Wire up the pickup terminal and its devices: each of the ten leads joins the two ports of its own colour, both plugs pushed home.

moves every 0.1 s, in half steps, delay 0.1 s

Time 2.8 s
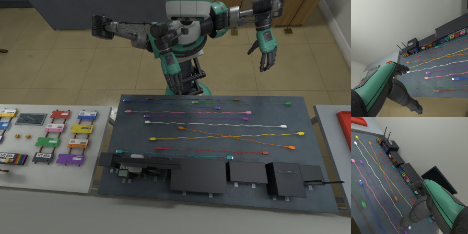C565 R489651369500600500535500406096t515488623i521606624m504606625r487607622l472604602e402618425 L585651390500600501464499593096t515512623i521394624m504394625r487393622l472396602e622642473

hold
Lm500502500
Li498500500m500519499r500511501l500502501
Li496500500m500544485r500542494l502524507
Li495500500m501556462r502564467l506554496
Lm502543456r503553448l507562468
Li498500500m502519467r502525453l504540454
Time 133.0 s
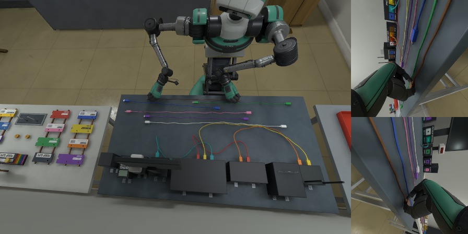C565 R439731393431572504493500400005t515532624i515561626m506543574r490540566l479539560e447671492 L582731384569572495507501600006t514467625i515436627m506457574r490460566l479461559e622649398

Rt501506498i502492497m500501499r500500499l500500499 Lt500495500
Rt501512496i502486495m500500497r500500497l500500497 Lt501496498i502509497
Rt502517494i503483494l501500497 Lt502490496i503515494m500500498r500500498l500500498
Rm500500497r500500497 Lt502484494i504521492m500500497r500500497
Rm500500497r500500497l501501497 Lt502483494i504521492l501500497
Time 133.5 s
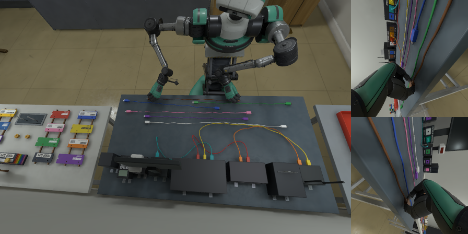C565 R439731393431572504493500400003t515533624i516559625m506543572r490540563l479539557e447671493 L582731384569572495507501600003t515465624i515438626m506457573r490460565l479461559e622649398

Rm500500497 L501506504m500500497r500500497
Rm500500497r500500497 Lm500500497r500500497l501499497
Ri503483494m500500497r500501497l500500498 Lm500500497
Lm500500497r500500497l500500498
Rm500500497r500501498l500500498 L501506504m500500497l500500498
R500496502 L501500504m500500497r500499497l500500498
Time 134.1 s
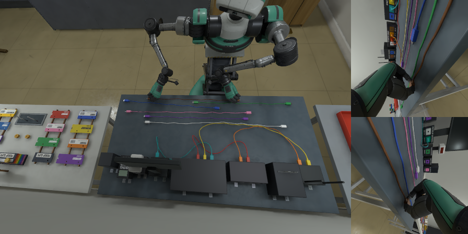C565 R439731393431572505493500400002t515534623i516559625m506544567r490541559l479540554e447671493 L583731384569572494507501600002t515464624i516438626m506456569r490460560l479460554e622649398

R500488502 L501492504
R500472500t501512496i502486495m500501498r500501498l500501499 L502476502m500500497r500499498l500499498
R500458500t501507498i501491497m500501498 L500460500t502487496i502518494r500499498
R500446500t501505499i501493498 L500446500t501492497i500513496m500499498
R500440500t501506499r499501500l500501499 L502440502t501493498i500511497r499499499l500499499
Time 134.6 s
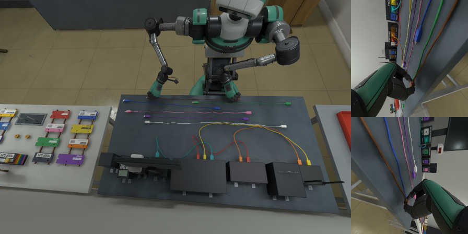C565 R439726394431572505493500400004t515533624i516559625m506545564r490542556l478541552e447671494 L583726384569572495507500600002t515464624i517439626m506456564r490459557l478459552e623647399

R500440500 L502442500i501510497r499499500l500499500e513464510
R500448500l500501500e501502504 L500450500e504456515
R500460500e501504504 L500462500e499458516
R500472500 L500474502e498470512
Le495484507
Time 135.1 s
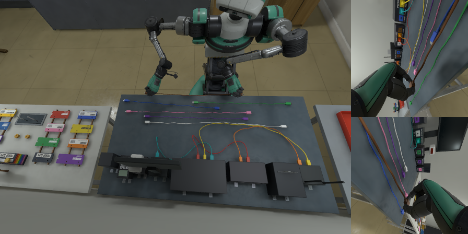C565 R439712394431572505493500400004t515532624i516559625m506545563r490542556l478542551e448672496 L583713384569572495507500600004t515466624i516440626m506455563r490458556l478458551e626637402

R500496500 L500496500
hold
hold
hold
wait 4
L502500500 B502503500
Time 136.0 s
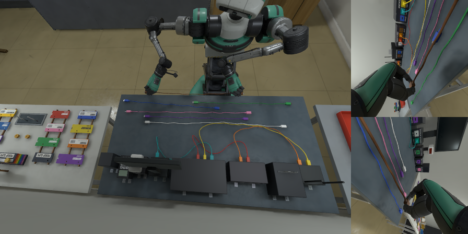C565 R439711394431572505493500400004t515532624i516559625m506545563r490542557l478542551e448671496 L583712384569572495507500600004t515466624i516440626m506455563r490458556l478458551e626635403

B509513501
B518526501
B526538502
B531546502
B532549503
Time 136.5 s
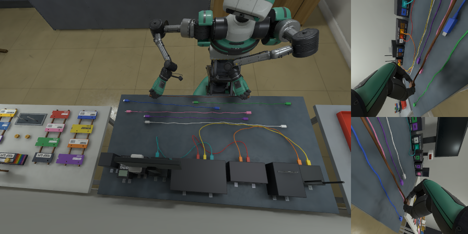C565 R450711385431572504494500400004t515532624i516559625m506545563r490542557l478542551e456671489 L594712376570572496507500600004t515466624i516440626m506455563r490458556l478458551e635635396

L500500500 B530545502
Lt502490497i501509497 B525537502
B517525501
B508512500
hold
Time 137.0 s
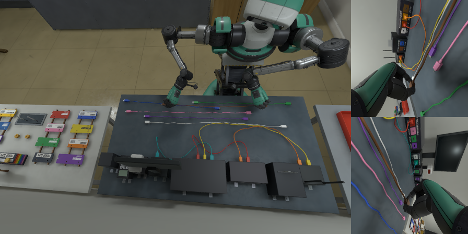C565 R470711369430572504494500400004t515532624i516559625m506545563r490542557l478542551e476671472 L614712361569572497506499600004t516466624i516440626m506455563r490458556l478458551e655635381

hold
hold
hold
hold
hold
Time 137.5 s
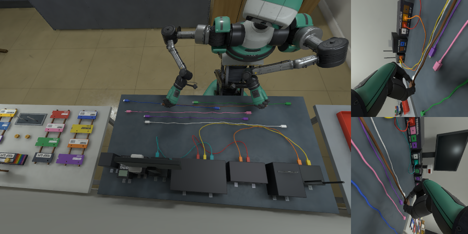C565 R469711370431572504494500400004t515532624i516559625m506545563r490542557l478542551e477671472 L613712362569572496506500600004t516466624i516439626m506455563r490458556l478458551e656635381

hold
hold
R504498488500498500500 L502498490500502500500
R508498473500494500500 L506498475500506500500
R514500452500488500500 L514500452500512500500
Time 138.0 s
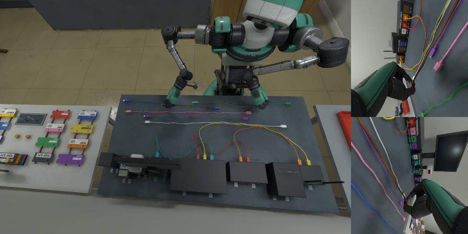C565 R469711368431572503495500400004t515532624i516559625m506545563r490542557l478542551e477671471 L613712361569572495507500600004t516466624i516439626m506455563r490458556l478458551e656635380

R519500434500484500500 L519500434500516500500
R526500417500480500500 L522498416500520500500t500490497i501510497e540494504
R530498404500476500500t501510497 L524498403498524500500t501488496i502512496e546494505
R531498398500476500500t501511497i501491497 L527498397498526502500t501487496i502514496e544500505
R531496398498476500500t501513496i501489496 L527498397500526502500t501485495i502515495e544502505
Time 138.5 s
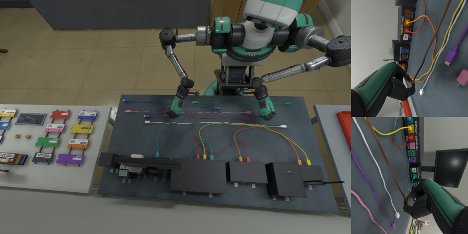C565 R475711348431572493512501401004t515533624i516559625m506545563r490542557l478542551e475666456 L618712340568572484523499597003t515465624i515440626m506455563r490458556l478458551e664634381

R533500400498474500500t501514495i502487495r500501499 L529500399500526500500t502483494i503517494m500500499r500499499e538506504
R533498400498474500500t502515495i503485495 L526500401498526500500t501482493i503519493e536512502
R539500409498472500500t502516494i503484494 L525500409498528502500e536510504
R549498421498470500500 L521498420498530502500e538508506
R562498441500466500500 L516496442498534502500t502483494e544518505
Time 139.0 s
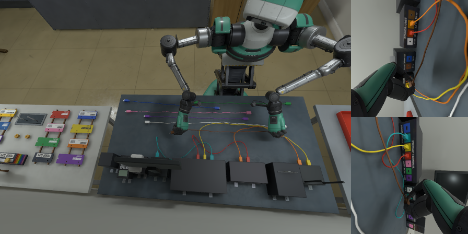C565 R484711322434572477534500406003t516534624i516559626m506545563r490543556l478542551e477660435 L624712314562572469545499589003t515465624i515440626m506455563r490457556l478458551e674636382

R574496455500464500500 L511498459500536500500e554526507
R586496469498462500500 L506496473500538500500e553522511
R593498477498462500500t501510497i501489496m500500499l500500499 L506498479500538502500e546514514
R594498481498462500500t500505499i500493498e512490476 L503498482498540502500e544512517
R595496479500460500500t501506499 L505496483498540502500e550522516
